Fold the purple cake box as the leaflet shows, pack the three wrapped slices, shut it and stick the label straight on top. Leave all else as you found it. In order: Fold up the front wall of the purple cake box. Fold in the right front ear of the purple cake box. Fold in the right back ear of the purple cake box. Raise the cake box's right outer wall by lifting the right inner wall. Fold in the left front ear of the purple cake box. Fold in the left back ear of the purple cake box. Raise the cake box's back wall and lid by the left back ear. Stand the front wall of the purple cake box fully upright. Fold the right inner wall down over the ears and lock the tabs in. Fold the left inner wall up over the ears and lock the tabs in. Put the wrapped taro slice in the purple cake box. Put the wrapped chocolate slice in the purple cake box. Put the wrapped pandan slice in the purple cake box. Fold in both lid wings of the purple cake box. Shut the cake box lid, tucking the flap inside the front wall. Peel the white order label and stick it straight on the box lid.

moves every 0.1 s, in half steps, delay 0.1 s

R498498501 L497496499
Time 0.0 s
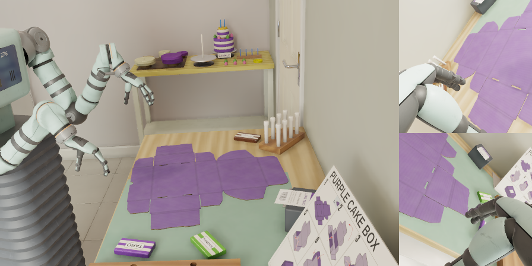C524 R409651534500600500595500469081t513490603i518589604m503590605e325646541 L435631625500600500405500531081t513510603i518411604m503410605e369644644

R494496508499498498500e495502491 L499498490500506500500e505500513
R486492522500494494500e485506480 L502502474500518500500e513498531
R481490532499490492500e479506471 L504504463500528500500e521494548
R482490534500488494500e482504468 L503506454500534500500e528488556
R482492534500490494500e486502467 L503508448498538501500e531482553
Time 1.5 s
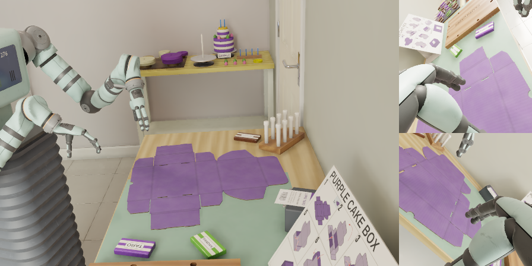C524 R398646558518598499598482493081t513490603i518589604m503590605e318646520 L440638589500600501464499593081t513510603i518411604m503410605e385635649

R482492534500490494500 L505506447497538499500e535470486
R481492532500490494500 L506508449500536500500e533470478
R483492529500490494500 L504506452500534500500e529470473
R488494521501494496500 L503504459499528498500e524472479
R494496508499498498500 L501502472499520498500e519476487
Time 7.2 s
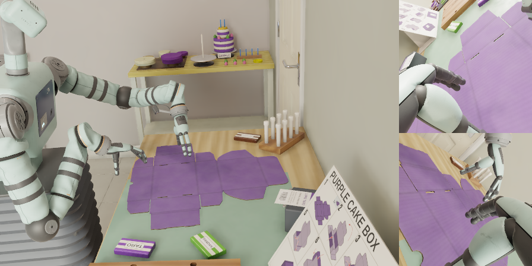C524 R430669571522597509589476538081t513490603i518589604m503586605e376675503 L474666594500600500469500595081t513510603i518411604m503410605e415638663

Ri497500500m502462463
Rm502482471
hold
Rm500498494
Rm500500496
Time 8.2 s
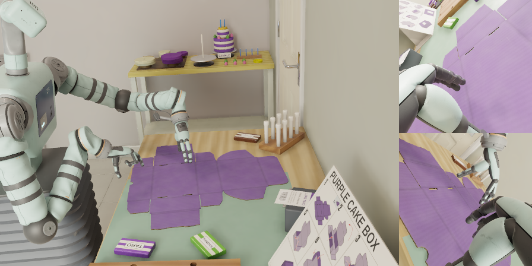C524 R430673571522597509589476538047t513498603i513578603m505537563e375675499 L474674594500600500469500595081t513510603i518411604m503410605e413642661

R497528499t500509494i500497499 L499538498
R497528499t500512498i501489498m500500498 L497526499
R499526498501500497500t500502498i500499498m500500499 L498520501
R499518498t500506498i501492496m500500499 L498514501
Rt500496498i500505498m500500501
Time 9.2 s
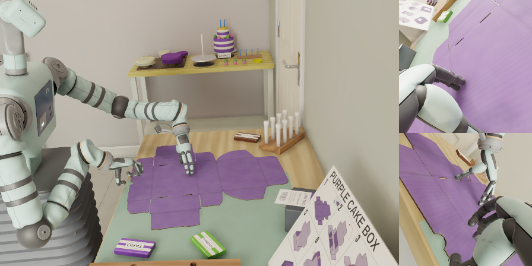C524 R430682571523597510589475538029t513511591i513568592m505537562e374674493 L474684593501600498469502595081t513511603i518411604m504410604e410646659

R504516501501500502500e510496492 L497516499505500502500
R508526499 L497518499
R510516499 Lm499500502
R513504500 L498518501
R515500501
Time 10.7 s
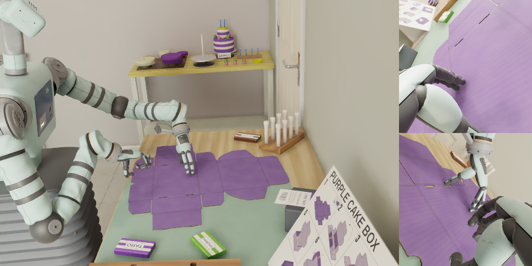C524 R438674571522597510589476538028t513512590i513568592m505537562e382673497 L474684593502600497469503595081t513510603i518411604m503409605e410647659

R556470495 Lm502504501
R561486492
R563500486 L496518499
R562512483e536478475 Lm502504502
R557518482
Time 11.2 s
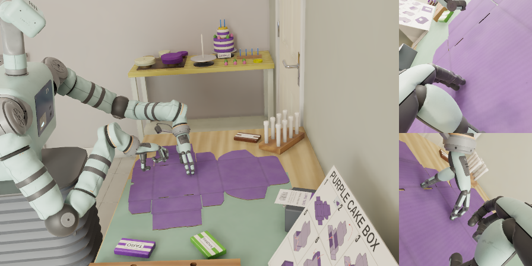C524 R454670569522597510590476538029t512511590i513568592m505537562e392670500 L474684593502600498469503595081t513511603i518411604m503409604e410647659

R548518485 Lm503505503
R530512488500498500500
R497496484500488500500
R467482480500476500500
R449480475500468500500 Lt501498501
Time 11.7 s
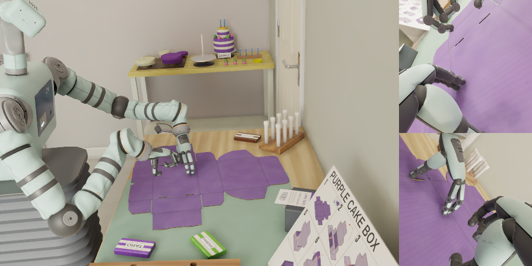C524 R461673565521597511587476544029t512511590i513568592m505537562e397666493 L474684593502600497469503595081t513511603i518411604m503409605e410647659

R441482472500464500500t500497501i499503501 Lm503506502
R442482467500462500500t501492507i500509508
R448482461501462502500t501489512i500513513
R456476452501460502500t499484512i500516510 Lm503506502
R463472443500462500500t499485506i500512504
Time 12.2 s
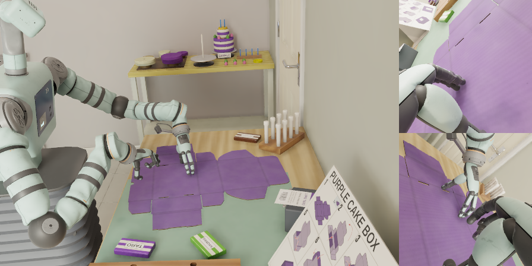C524 R446668556517597517567476571043t514502599i513580602m505537562e393659473 L474684593502600497468503595081t513511603i518411604m503409605e410647659

R466472440496464499500t501490501
R469478441490464497500t500495499
R471486442485466495500t500498500 Lm503506503
R474492443480470492500
R475496445478472491500
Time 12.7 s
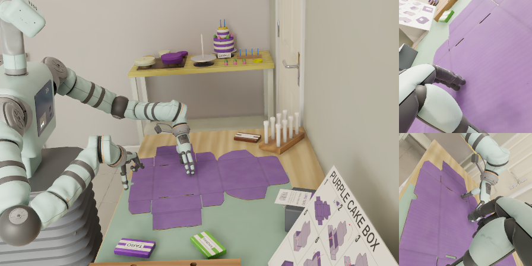C524 R437662540515598514539481590061t513489603i512589604m505537562e388640452 L474684593502600497468503595081t513511603i518411604m503410605e410647659

R475496445477472489500 Lm503507502
R475496445477472489500
R477500447478472491500e472450474
R484514453480474492500
R494534464483480493500
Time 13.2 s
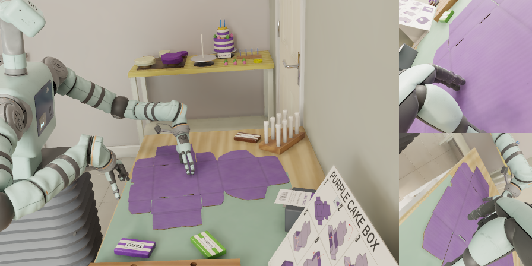C524 R431662524524597499512498599061t513489603i512589604m505537562e381623442 L474684593502600497468503595081t513511603i518411604m503410605e410647659

R506554481490490495500 Lt501497501
R517564494
R517556500
R513540502
R507520502
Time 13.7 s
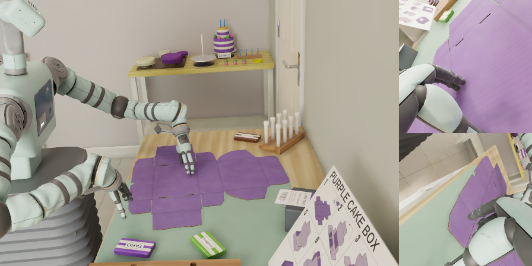C524 R434677520527596495505504600061t513489603i512589604m505537562e377629443 L474684593502600497468503595081t513511603i518411604m503410605e410647659

hold
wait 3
Lt501496501
R503498501
Lm504507503
hold
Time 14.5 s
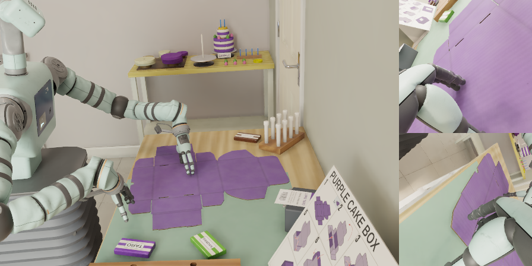C524 R435679520528596495505504600061t513489603i512589604m505537562e378631444 L474684593502600497468503595081t513511603i518411604m503410605e410647659

hold
Lt501496501
Lm503508502
Lt501495501
hold
hold
Lt501494501m503508502
hold
Lt501494501m503509502
Lt501495501
Lt501497500
Lt501498500
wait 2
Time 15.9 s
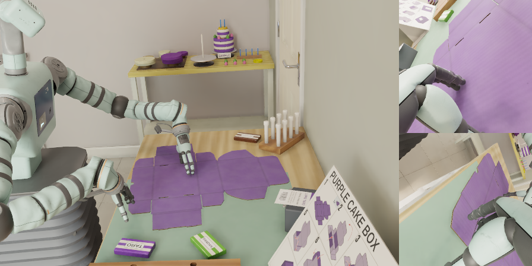C524 R435679520528596495505504600061t513489603i512589604m505537562e378631444 L474684593502600498468503595081t513509603i518411604m504410605e410646659

hold
Lm503509502
hold
hold
hold
Lm503510503
hold
Lt500497500
hold
hold
hold
hold
hold
hold
hold
Lm503511503
hold
hold
hold
hold
hold
Lm503512502
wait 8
R500500517504510501500t500505501i500492501
R497500533509520501500t500509500i500486494
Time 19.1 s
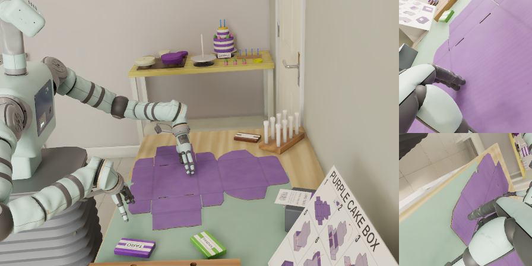C524 R435679520528596495505504600061t513489603i512589604m505537562e378631444 L474684593502600497468503595081t513509602i518411604m504410605e410647659

R496500544510528503500t500512496i500485490e496552525
R494500551511532502500t500511494i500488487e493564534
R495500553513534502500i500497494e489566542 Lm503512503
R496500554513534502500t501502493i500497496
R496500554513534502500
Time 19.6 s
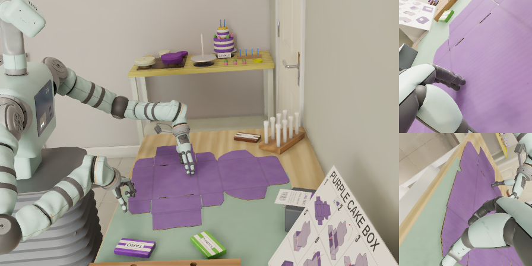C524 R434680532524597498531495595034t513507605i513570593m505537562e376645452 L474684593502600497468503595081t513509602i518411604m504410605e410647659

R495500553513536502500t499500487 Lt499497501
R495500553513536502500t499501493
R493500553513534502500t500504495 Lm503513502
R493500553513532502500t500502500i500498500
R495500553513534502500t500505501i501494499m500500498
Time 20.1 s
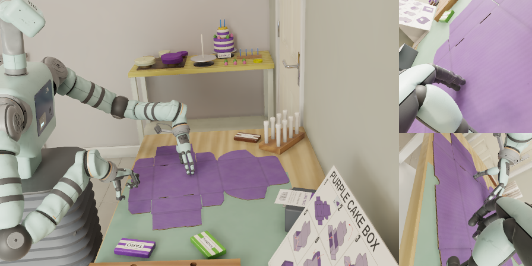C524 R432680547522598502561485578032t513508592i513568592m505537562e371664470 L474684593502600497468503595081t513510602i518411604m503410605e410647659

R495502553513534502500t500501499i500499500m500499500
R493502553513534502500t500501498i500501500
R494500551513532502500m500500501
R495500546511530500500i500502500
R497500535509524501500
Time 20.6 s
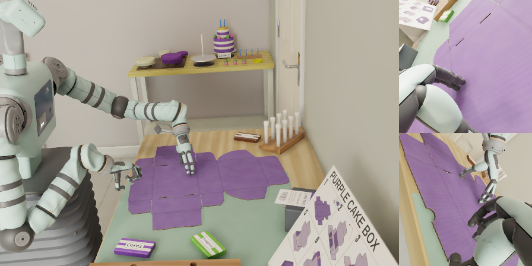C524 R430681562521597508583478551028t513511591i513567591m505536562e361675494 L474684593502600497468503595081t513509603i518411604m503410605e410647659

R498502524506514500500e497506527
R502512512502506499500e516500490
R507522502500502500500e516496480
R506524498e509496482
R504520499 Lm502512503
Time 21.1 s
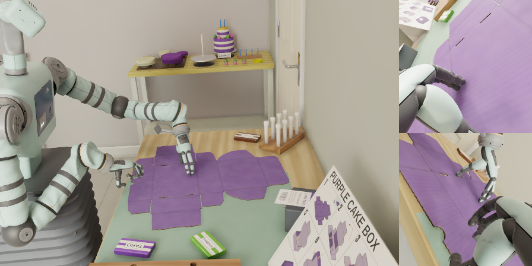C524 R431684568522597509589476539029t513511591i513568591m505537562e360676500 L474684593502600497468503595081t513509603i518411604m504410605e410647659

R509510501
R515502501
R517502500
R517502500 Lt500497500
R512502498
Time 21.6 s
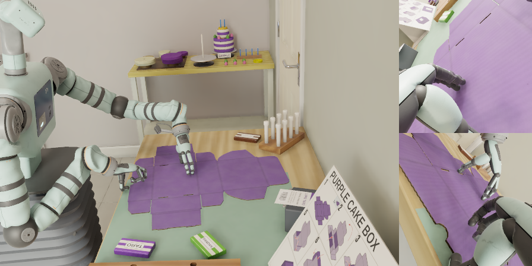C524 R433686568522597509589476539029t513511591i513568591m505537562e363676499 L474684593502600497468503595081t513509603i518411604m503410605e410647659

hold
Lm503513502
R506504500
Rt498503499
Lt501497501m503514502
R506502500t497504499
R508500499
R508492499
R509482501t497504499 Lm504513502
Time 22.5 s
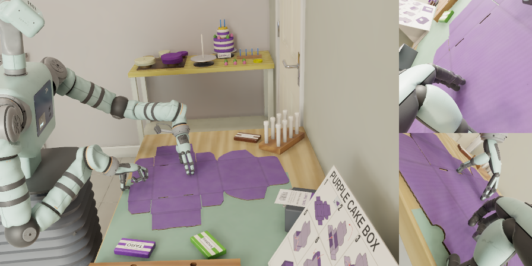C524 R434686568522597509589477539031t514509591i513568591m505537562e363676499 L474684593502600497468503595081t512509602i518411604m503410605e410647659

R509472501t497505498 Lt502497500
R509470501e522500503
R509478501e524498496
Lt502497501
Rt501499500 Lm503513503
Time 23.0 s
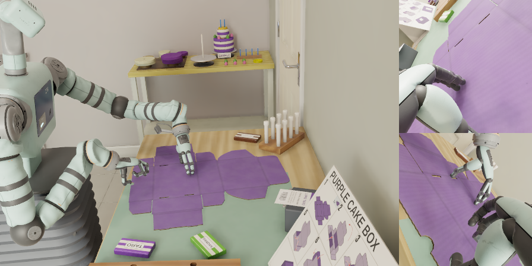C524 R435681568522597509589476539027t512513590i513568591m505537562e367676500 L474684593502600497468503595081t513509602i518411604m504411605e410647659

Rt502497501
Lt500496501
hold
hold
R500498500
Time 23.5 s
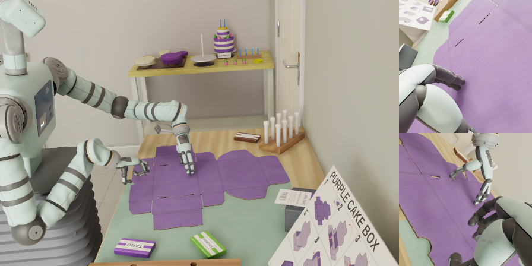C524 R436681568522597509589476539029t513511591i513568591m505537562e367676500 L474684593502600497468503595081t513509603i518411604m504410605e410647659

Lm502512503
hold
hold
Lm502512502
Lt500497500
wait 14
Lt499497501
hold
hold
Lm502512502
hold
hold
hold
hold
hold
Lm502511503
hold
hold
hold
Lt500497500
hold
hold
hold
hold
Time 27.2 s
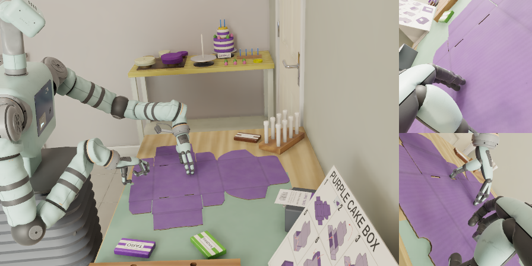C524 R436681568522597509589476539029t513511591i513568591m505537562e367676500 L474684593502600497469503595081t513509602i518411604m503410605e410647659

hold
hold
hold
hold
Lm502512502
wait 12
Lm503511502
hold
hold
hold
hold
hold
hold
R480500498 L475518500m502512503
R461502497 L453518499
R453502497502500499500 L449518499m502512503
R451500498 L455518499
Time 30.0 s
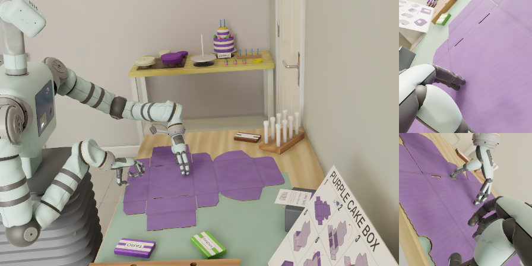C524 R430681568522597510589476539029t513511591i513568591m505537562e363676500 L469684593502600498469503595081t512508602i518411604m504409605e408648661

R457502498 L473520501
R468502499 L488520502t502498501
R482502498 Lm502514503
Lt503499501
R500498500 Lt504499500
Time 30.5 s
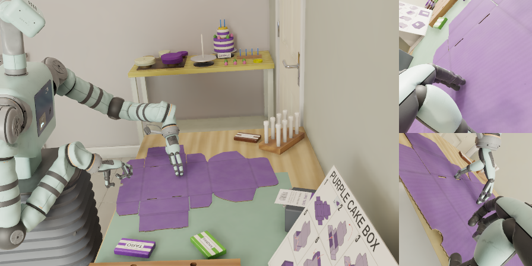C524 R421682567522597510589475539029t513511591i513568591m505537562e354675497 L465684592502600498469503595081t511508603i518411604m503409605e405649664

Lm503514502
hold
Lt505498501
hold
Lt505498501
Lm502514502
hold
Lt505498500
hold
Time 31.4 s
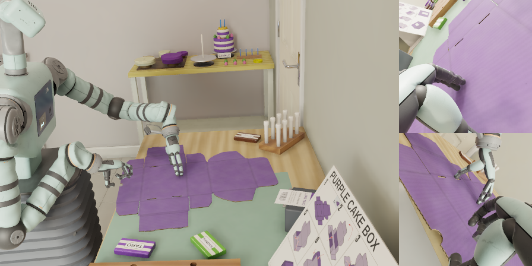C524 R421682567522597510589476539029t513511591i513568591m505537562e354675497 L465684592502600498469503595081t512508603i518411604m504410605e405649664

R500504500e504500494
R501516502500502500500e505498490 Lt505498501
R503526503 Lm502515503
R505526502500502500500 Lt505498501
R505518502 Lm501514503
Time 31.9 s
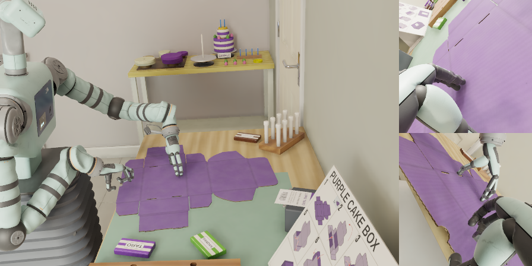C524 R422686568522597510589476538029t513511591i513568591m505537562e355675495 L465684592502600498469503595081t513509602i518411604m504410605e405649664

R509508501 Lm501514503
R513500500
R513498500 Lt506498500
R511492500
R509480501
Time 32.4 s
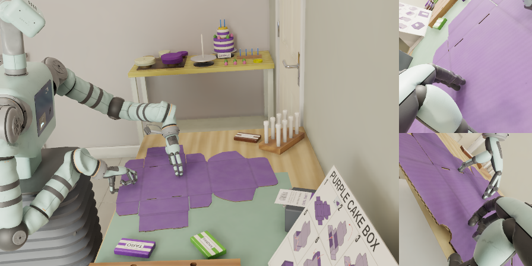C524 R424688568522597510589476538030t514510591i513568591m505537562e357675495 L465684592502600498469503595081t513508603i518411604m504410605e405649664

R508470499
R508462499t498503499
R513456500e516506526 Lm502515503
R520450502t497503499e538504523
R530446502t497504498e565500516
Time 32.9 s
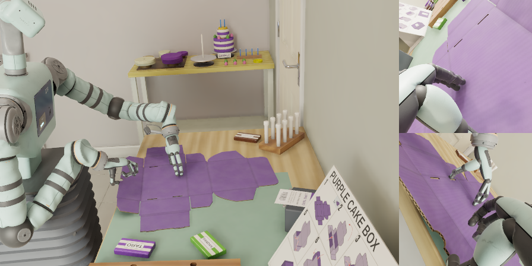C524 R427679568522597510589476538031t514508592i513568591m505537562e359676499 L465684592502600498469503595081t513508602i518411604m503410605e405649664

R545448501e584494511 Lm502516502
R559458499e587490506
R572478494t498504498e571486498
R576498488e557484488 Lm503516502
R578514486t498502499e549484477
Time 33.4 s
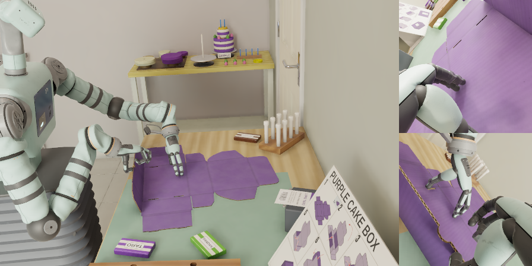C524 R441669568522597510589476538028t513512590i513568591m505537562e378675502 L465684592502600498469503595081t514508602i518411604m502410605e405649664

R567518485e540484475
R553520488 Lm503516502
R527510486499496498500t498500499
R492492482499484498500t498499500 Lm504516502
R460482478500472500500
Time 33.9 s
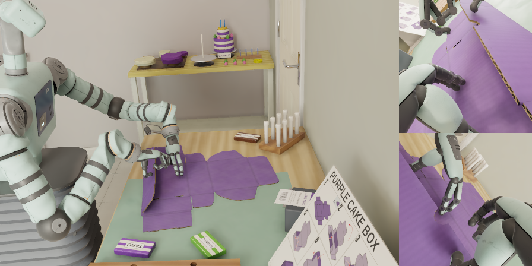C524 R453673564522597510588476540027t512513590i513568591m505537563e387671497 L465684592502600498469503595081t514508602i518411604m503410605e405649664

R445482475500466500500 Lt504498500
R443482471500462500500t498495503i499505504 L501520504
R452482466500462500500t501488509i500510510 L518520504506498504500t502498500
R468480458501460502500t500482513i500515513 L533520503
R490476448501460502500t501479508i501513509 L537520504t497498501
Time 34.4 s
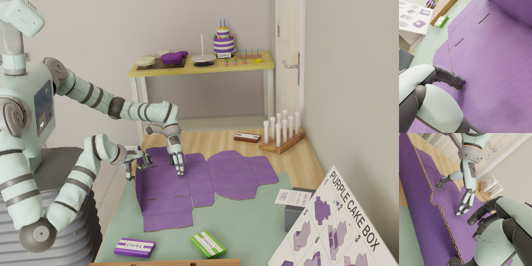C524 R440668556518597517570475567039t511505596i512576598m505537563e384665478 L467684592502600498468503595081t519509602i518411604m508414605e406648663

R506474443498462501500t501488504i500508503 L529520505506498504500t496498501m497510503
R505476441496462499500i500505500 L515520505t496500501m496507503
R495480443490464495500 L505520507t496500500m496504503
R483488445482468491500 Lt497499500m496502503
R477494447480472490500 Lt497498500m496500503
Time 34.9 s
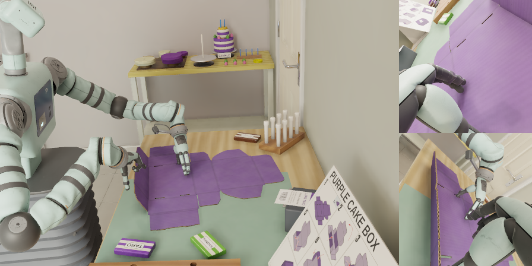C524 R439663540515598517542479588060t513490603i513588604m505537563e386646455 L472684592502600497468504595080t514508603i518411604m507419605e409647660

R477496447478472491500 Lm495498503
R477498447477472489500e475450464 Lt499498501m495497503
R477498447477472489500e470454470 Lm496496502
R480504448478472491500e470458474 Lt500499500m495495502
R488520453480476490500 Lt500500499m495494501
